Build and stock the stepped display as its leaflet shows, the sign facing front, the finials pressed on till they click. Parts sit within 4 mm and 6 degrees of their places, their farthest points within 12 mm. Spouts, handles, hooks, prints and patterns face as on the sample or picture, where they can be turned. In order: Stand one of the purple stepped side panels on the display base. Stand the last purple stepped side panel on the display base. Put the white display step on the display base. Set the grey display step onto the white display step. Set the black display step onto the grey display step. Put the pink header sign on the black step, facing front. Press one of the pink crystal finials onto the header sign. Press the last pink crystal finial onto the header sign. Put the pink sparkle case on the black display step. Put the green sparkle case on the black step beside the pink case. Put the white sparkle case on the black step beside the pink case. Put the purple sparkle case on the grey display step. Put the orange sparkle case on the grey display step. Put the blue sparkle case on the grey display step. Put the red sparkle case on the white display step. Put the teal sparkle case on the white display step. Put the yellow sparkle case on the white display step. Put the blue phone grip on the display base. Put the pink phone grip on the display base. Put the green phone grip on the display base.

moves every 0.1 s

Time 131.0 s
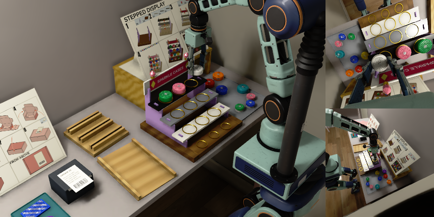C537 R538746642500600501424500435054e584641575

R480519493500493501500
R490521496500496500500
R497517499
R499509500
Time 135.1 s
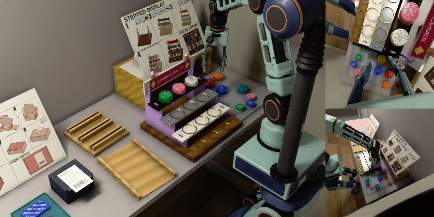C537 R557753652496600494403498523060e585644581

R505506510499517500500
R503506511499517500500
R502507511499518501500
R500506511499518501500
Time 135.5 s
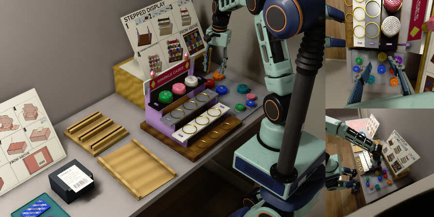C537 R559756656494600493412498548060e584646585

R499506512499517500500
R497506513499518501500
R496506513499518501500
R495506513499518501500
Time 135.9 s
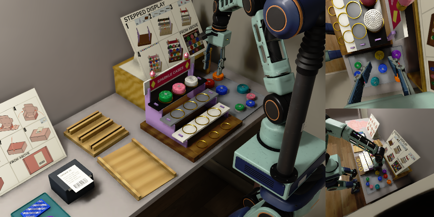C537 R557759662491599493429498570060e581649589

R492507513499517501500
R490506514500517501500
R490506515500518501500
R488506515500518501500
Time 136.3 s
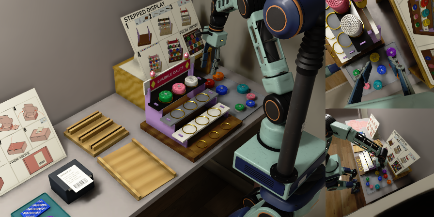C537 R553762668488599495450499587060e578653594

R487508515499518501500
R487510515499517502500
R488513516500518502500
R488516516500518501500
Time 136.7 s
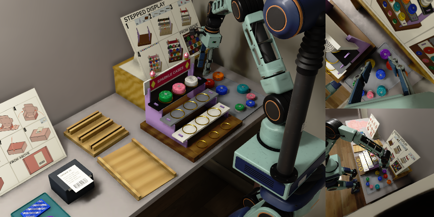C537 R548767675485599497475499597060e574659598

R488522514500516501500
R489529513500515501500
R493533510500511501500
R496534505500506501500
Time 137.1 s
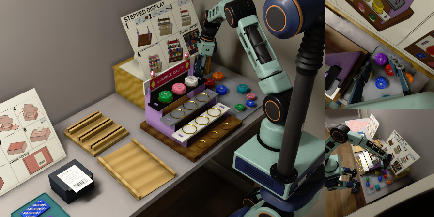C537 R544780680483599499495500600060e570666604

R499528502
R499518500
R500509500
hold
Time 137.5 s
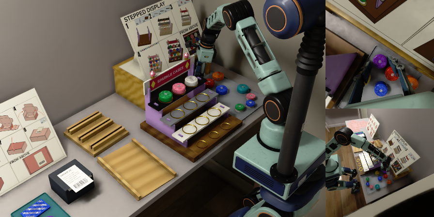C537 R544787680483598499496500600060e569671607

hold
hold
R500506500
R500512500
R500516500500500499500
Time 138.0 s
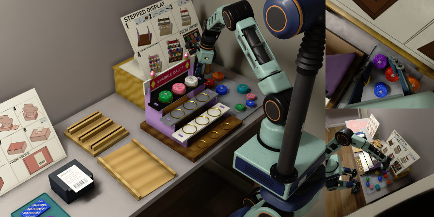C537 R544789680483598499495500600060e569672608

R500517500
R500514500
R501511500
R500505500
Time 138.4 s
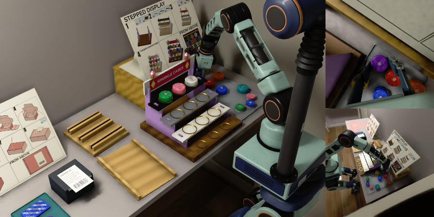C537 R544796680483599499495500600060e568675610

hold
hold
R500500500500500500491
hold
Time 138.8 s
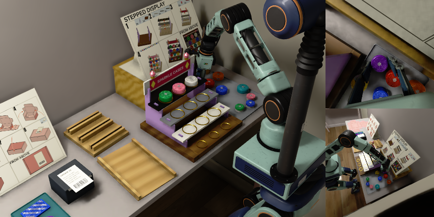C537 R544796680483599499495500600054e567675610

hold
hold
hold
R500500500500500500496
hold
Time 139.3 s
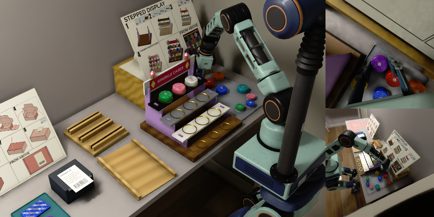C537 R544796680483599499495500600054e567675610

hold
R500491500
R500481500
R500469500
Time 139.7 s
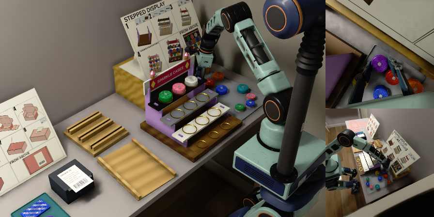C537 R544792680483599499495500600053e568673609

R500462500
R500453499
R501450497500498500500
R504448492499495500500
